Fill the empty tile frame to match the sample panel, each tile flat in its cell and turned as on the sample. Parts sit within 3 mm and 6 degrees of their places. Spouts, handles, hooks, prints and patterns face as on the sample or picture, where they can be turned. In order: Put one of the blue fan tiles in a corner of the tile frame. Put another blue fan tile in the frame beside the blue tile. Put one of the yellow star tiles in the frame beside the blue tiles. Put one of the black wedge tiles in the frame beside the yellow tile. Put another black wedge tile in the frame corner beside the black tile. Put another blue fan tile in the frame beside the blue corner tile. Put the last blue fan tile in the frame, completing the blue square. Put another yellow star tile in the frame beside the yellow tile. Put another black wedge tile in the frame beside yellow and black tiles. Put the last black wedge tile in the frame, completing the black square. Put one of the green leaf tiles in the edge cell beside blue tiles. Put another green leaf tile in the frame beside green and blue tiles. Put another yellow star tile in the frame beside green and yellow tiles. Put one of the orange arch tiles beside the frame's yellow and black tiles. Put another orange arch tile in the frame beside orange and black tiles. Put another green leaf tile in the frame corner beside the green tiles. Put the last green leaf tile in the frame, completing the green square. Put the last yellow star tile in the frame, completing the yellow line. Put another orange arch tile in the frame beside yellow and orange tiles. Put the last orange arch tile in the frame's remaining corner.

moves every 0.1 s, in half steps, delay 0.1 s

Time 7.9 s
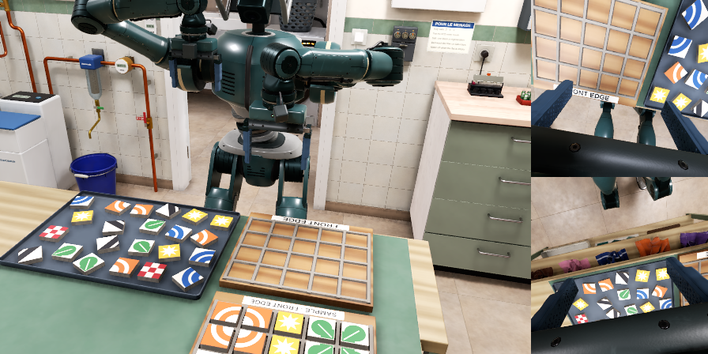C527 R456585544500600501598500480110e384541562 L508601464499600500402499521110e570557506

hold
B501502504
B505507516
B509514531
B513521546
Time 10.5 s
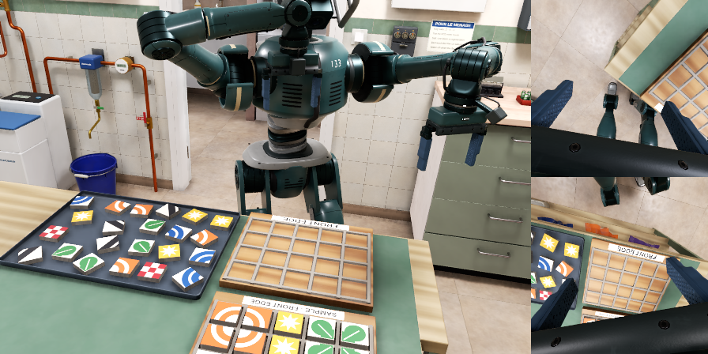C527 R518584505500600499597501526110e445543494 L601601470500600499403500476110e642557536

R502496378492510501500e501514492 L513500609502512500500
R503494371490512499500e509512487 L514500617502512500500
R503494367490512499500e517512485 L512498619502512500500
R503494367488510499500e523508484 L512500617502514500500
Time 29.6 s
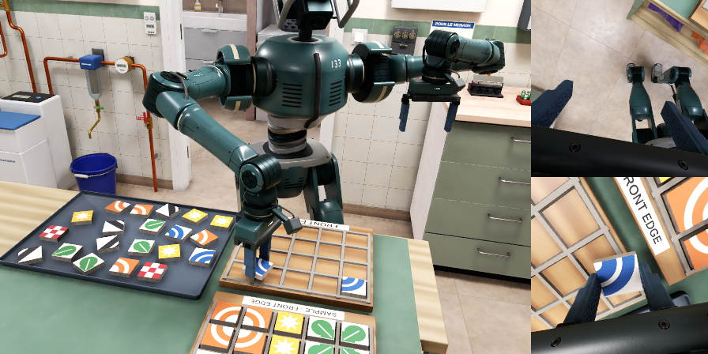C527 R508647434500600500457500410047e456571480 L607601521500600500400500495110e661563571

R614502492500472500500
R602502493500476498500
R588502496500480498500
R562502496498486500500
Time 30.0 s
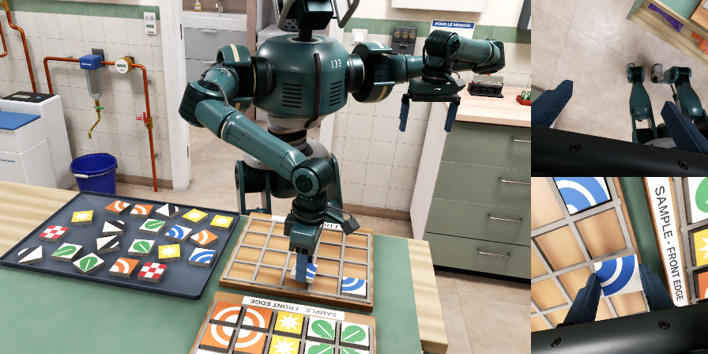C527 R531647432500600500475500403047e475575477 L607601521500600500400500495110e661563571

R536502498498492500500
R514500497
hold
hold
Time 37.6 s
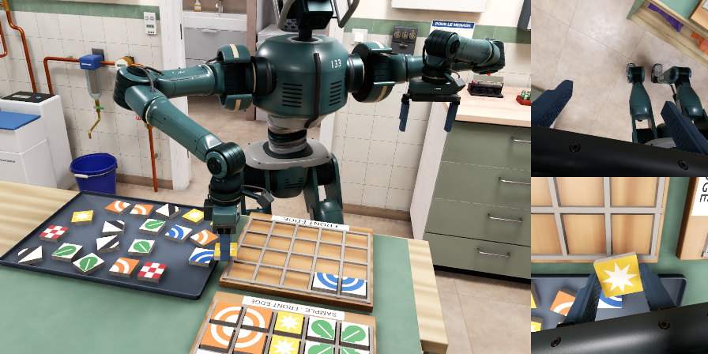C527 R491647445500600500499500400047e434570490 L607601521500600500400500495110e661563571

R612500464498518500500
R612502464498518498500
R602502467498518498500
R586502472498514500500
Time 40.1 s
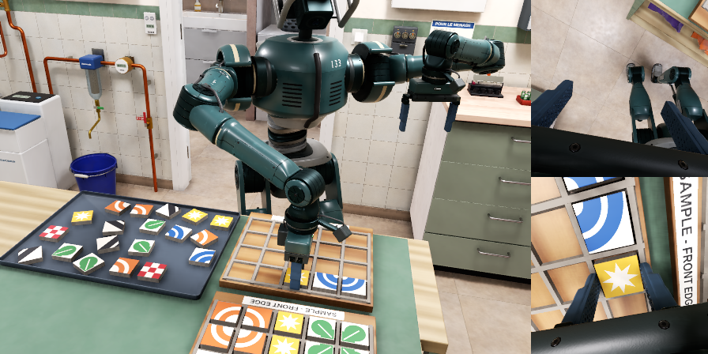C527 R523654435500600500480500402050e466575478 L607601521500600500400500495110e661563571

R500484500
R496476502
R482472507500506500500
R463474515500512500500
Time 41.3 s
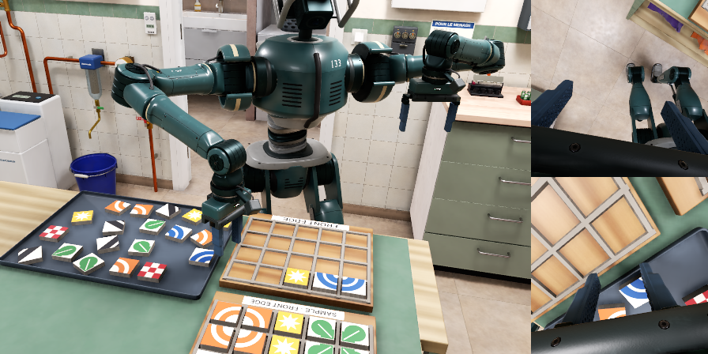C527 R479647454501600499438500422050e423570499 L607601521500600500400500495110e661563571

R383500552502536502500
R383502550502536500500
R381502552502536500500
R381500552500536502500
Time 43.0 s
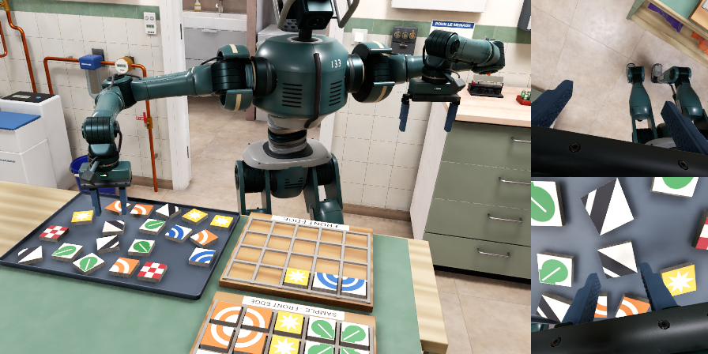C527 R411647482500600500401500483050e400592557 L607601521500600500400500495110e661563571

R502508498
R500518496
R500528496
R500532498
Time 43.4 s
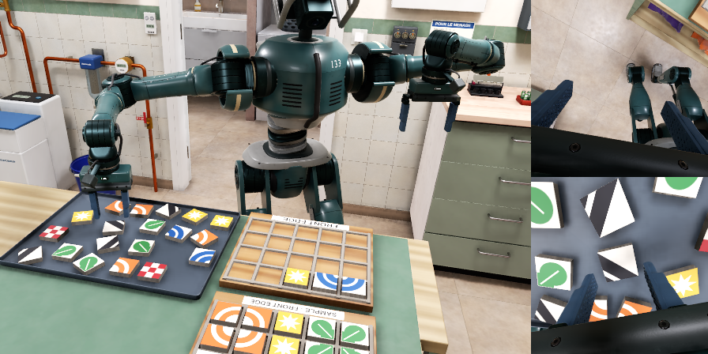C527 R411650482500600500401500483058e400592556 L607601521500600500400500495110e661563571

R500532500e502506496
R500528500
R502520500
R500514500
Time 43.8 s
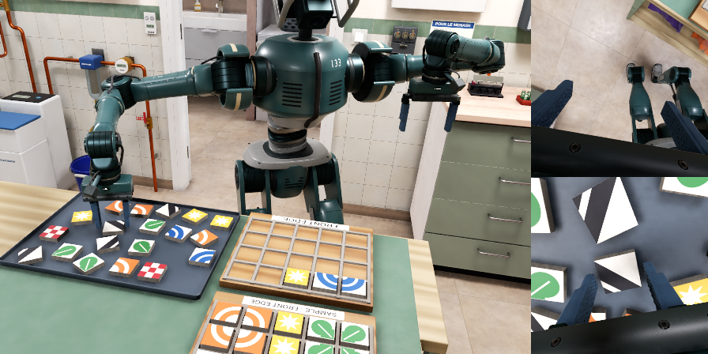C527 R412656482500600500401500483058e400592556 L607601521500600500400500495110e661563571

hold
hold
hold
R500500500500498500480
hold
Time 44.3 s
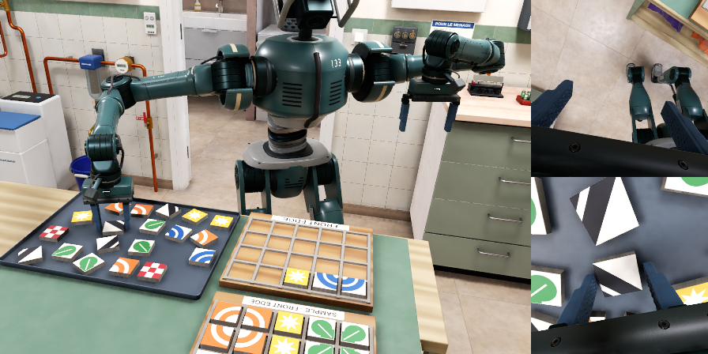C527 R411657482500600500401500483058e400592555 L607601521500600500400500495110e661563571

hold
hold
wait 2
R500498500
R502494500
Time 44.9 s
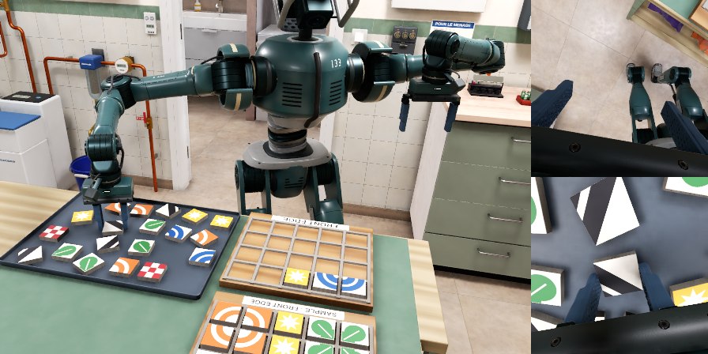C527 R411657482500600500402500482047e400592555 L607601521500600500400500495110e661563571

R502484500
R502472498
R510464495500498500500
R525460488500492500500
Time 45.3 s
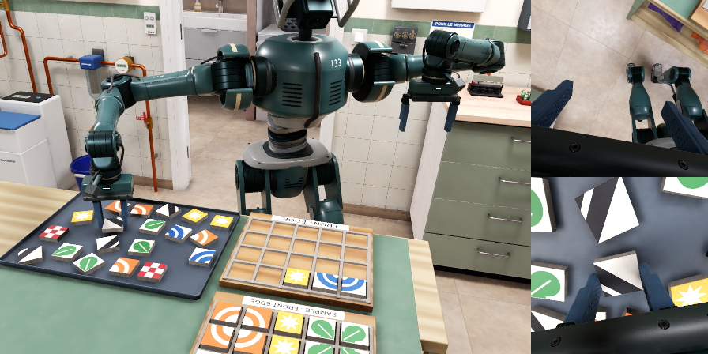C527 R412653481500600500402500482047e400592555 L607601521500600500400500495110e661563571

R551466477502482500500
R578478463502472500500e500482442
R597490453500466500500
R609494447498462500500
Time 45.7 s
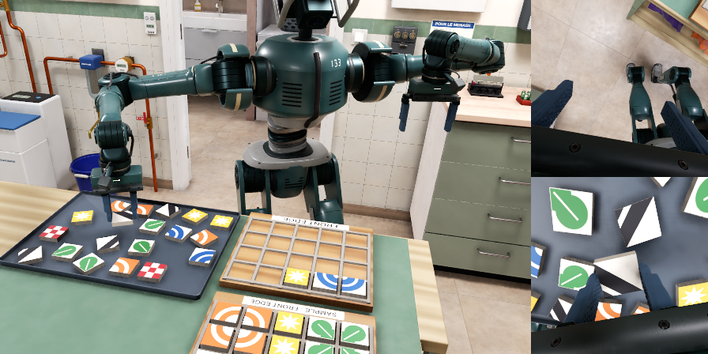C527 R424647476500600500406500467047e400587544 L607601521500600500400500495110e661563571

R613498448500460500500
R613498446500460498500
R613500446500460498500
R615500446500460498500
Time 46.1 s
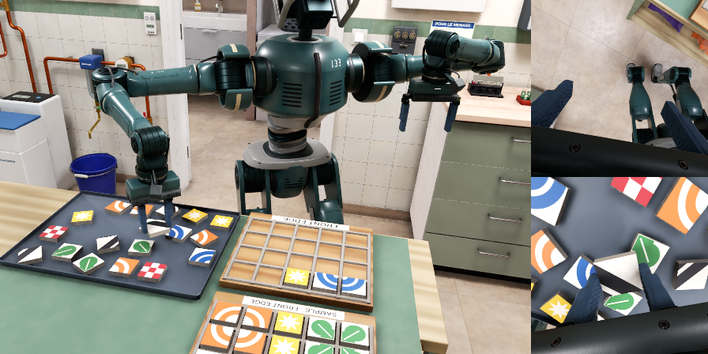C527 R448647465500600500419500441047e406577522 L607601521500600500400500495110e661563571

R617498446498460498500
R615498448498460498500
R615500448500460500500
R615500446500460500500
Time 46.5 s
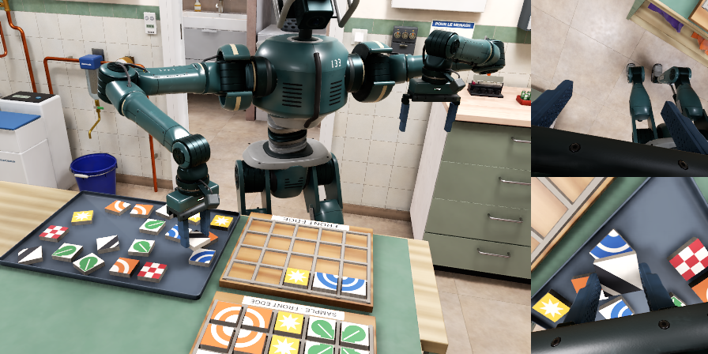C527 R473647454500600500440500420047e422571500 L607601521500600500400500495110e661563571

R613500446498460500500
R611500448498460498500
R601500455500464498500
R590502460500468500500
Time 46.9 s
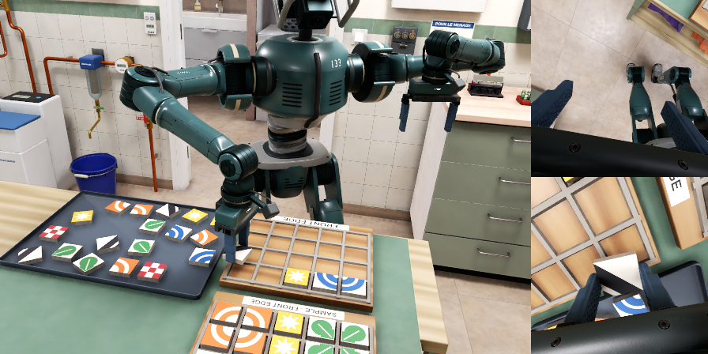C527 R496647444500600500466500406047e442571486 L607601521500600500400500495110e661563571

R562502472498476500500
R535500484
R514500493500496500500
R504500498500498500500
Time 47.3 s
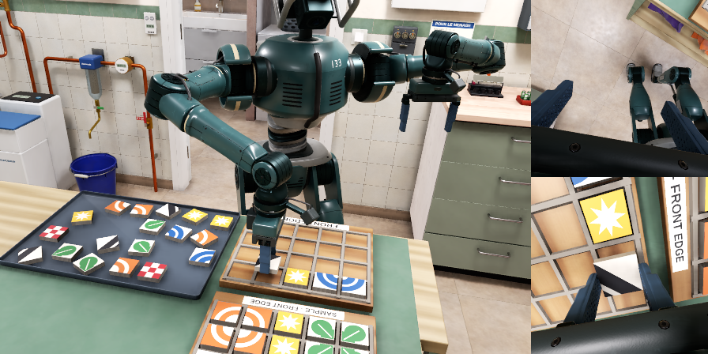C527 R508648438500600500479500402047e451572482 L607601521500600500400500495110e661563571

hold
hold
R498510500
R498520500
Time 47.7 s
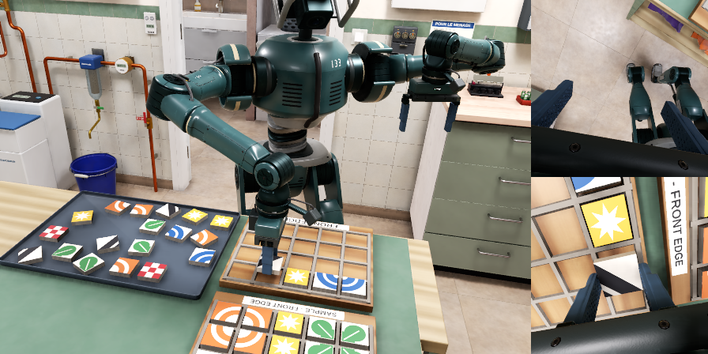C527 R508648438500600500480500402047e451572482 L607601521500600500400500495110e661563571

R498528500
R500526500
R500520500
R500512498
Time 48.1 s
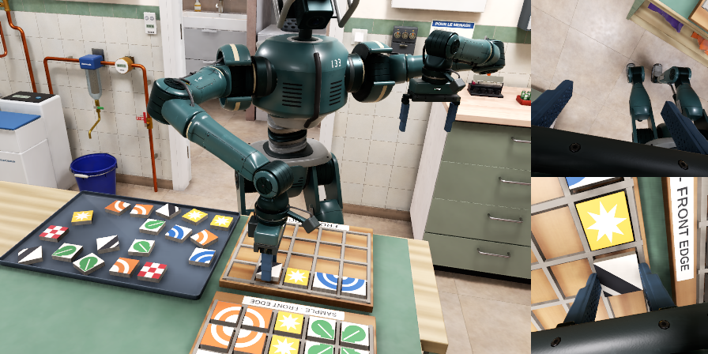C527 R508653439500600500480500402047e451575481 L607601521500600500400500495110e661563571

hold
R500502500
hold
hold
R500502500500498500510
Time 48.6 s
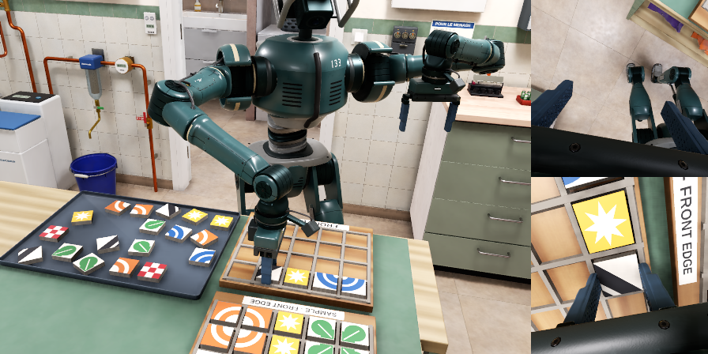C527 R508654438500600500480500402047e451575481 L607601521500600500400500495110e661563571

R500502500500498500503
R500498500500500500500
R498496500
R500488500
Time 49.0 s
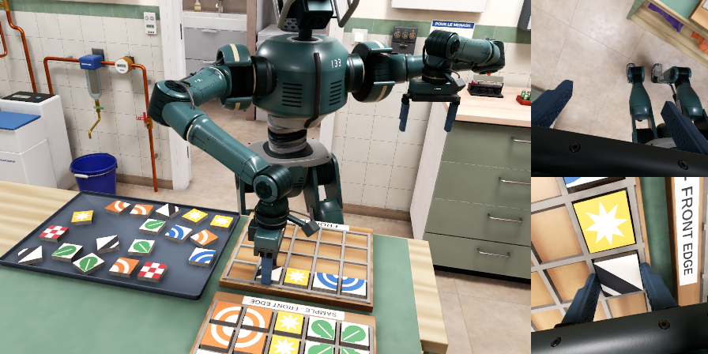C527 R508654438500600500481500402050e451575482 L607601521500600500400500495110e661563571

R500478500
R490472503500504500500
R474472508500508500500
R451478513500514500500
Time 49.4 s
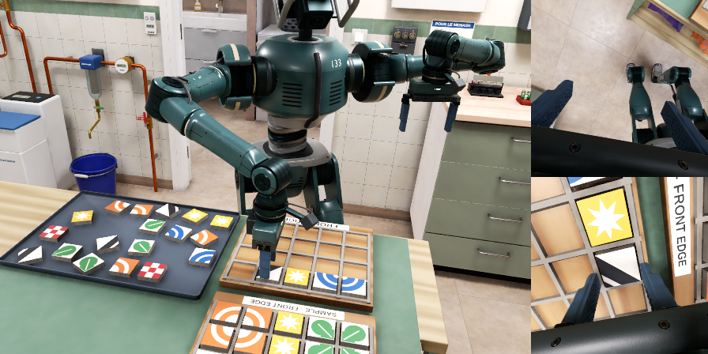C527 R506649439500600500478500402050e448572483 L607601521500600500400500495110e661563571

R423484521500522500500
R404492527500530500500e421490543
R392498529500534500500e415492554
R390500531502534500500
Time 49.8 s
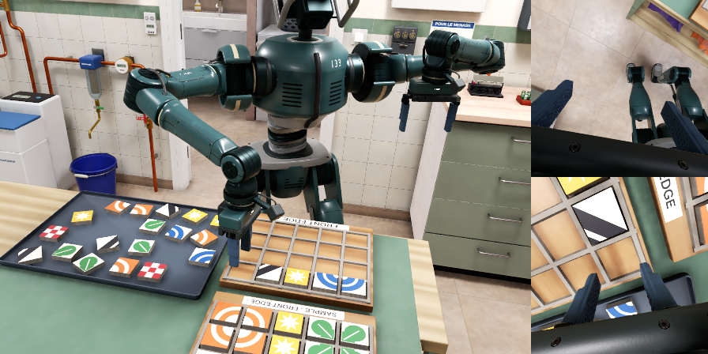C527 R487647444500600499459499409050e432570492 L607601521500600500400500495110e661563571

R390500531502532500500
R390500531500532500500
R388502532500534502500
R388500532500534502500
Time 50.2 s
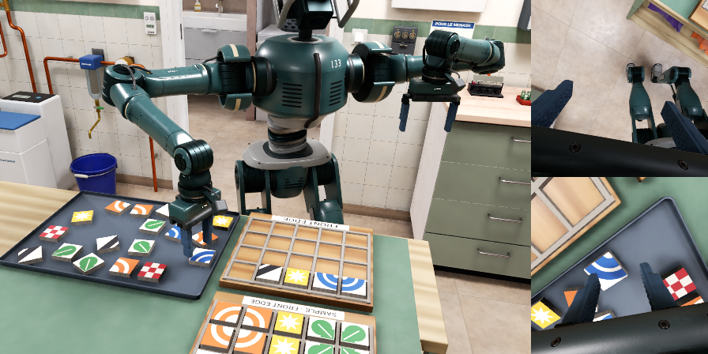C527 R463647450500600499438500422050e416573506 L607601521500600500400500495110e661563571

R388500534502534500500
R388500534502534500500
R388500532500534500500
R390500531500534502500
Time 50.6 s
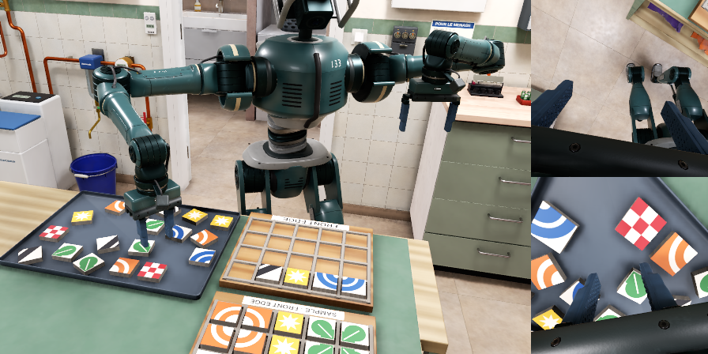C527 R440646457500600500420500440050e405578523 L607601521500600500400500495110e661563571

R390502531500534502500
R400502529500530500500
R414500526500526500500
R437500518502518500500
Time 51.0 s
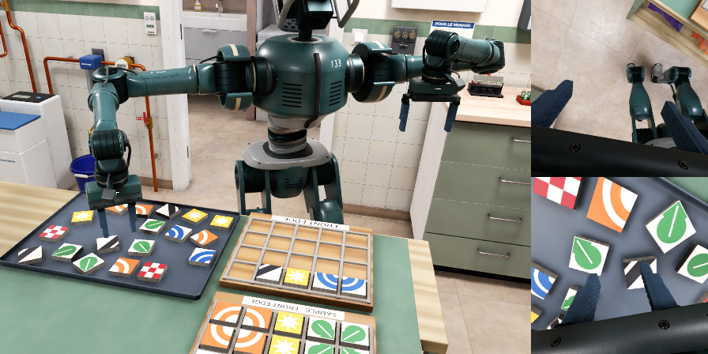C527 R418647463500600500409500459050e401582536 L607601521500600500400500495110e661563571

R465500510502510502500
R484500503500506502500
hold
R500500500500500500500
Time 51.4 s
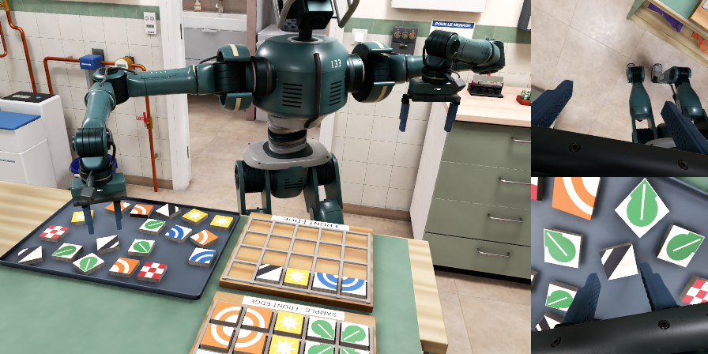C527 R413646464500600500407500464050e401583538 L607601521500600500400500495110e661563571

hold
hold
R500510500500500500508e502506502
R500520502e502510500
R500530502500498500500e500504500
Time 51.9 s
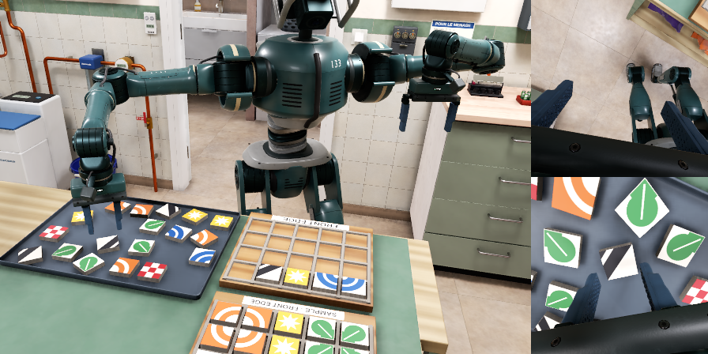C527 R413648464500600500407500464057e401584538 L607601521500600500400500495110e661563571

R500534500
R500534500
R500528500
R500522500
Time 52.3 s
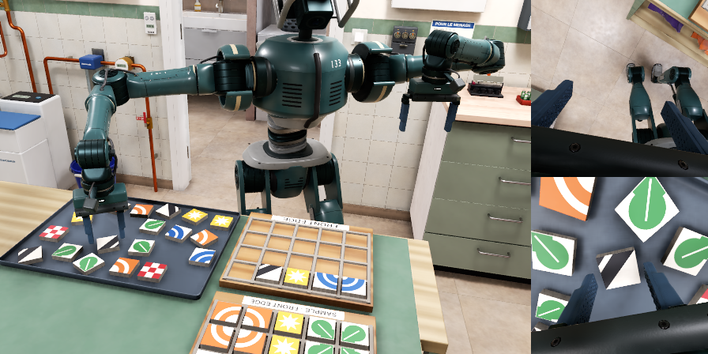C527 R413655464500600500407500463058e401583536 L607601521500600500400500495110e661563571

R500516500
hold
hold
hold
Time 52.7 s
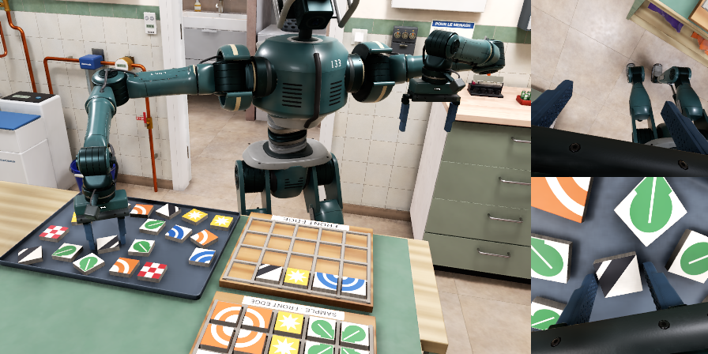C527 R414657464500600500407500463058e401583536 L607601521500600500400500495110e661563571

R500500500500500500480
hold
hold
hold
hold
